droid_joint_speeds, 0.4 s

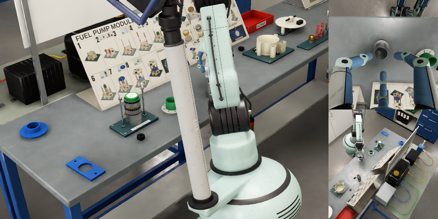R joints 46 -4 118 10 58 -111, 252 -244 102, 1 1 -100, 49 87 1, 57, tips 0 -37 146, 32 18 146, -32 19 146. Torso joints 144. Base. Camera -821 972 910, 64 -57 -51, -69 -72 -5

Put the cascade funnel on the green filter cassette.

[0.02, 0.03, 0.03, 0.01, -0.06, -0.03, 0.59, 0.000, 0.000, 0.000, 0.000, 0.000, 0.000, 0.000, 0.000, 0.000, 0.000, 0.000, 0.000, 0.000]
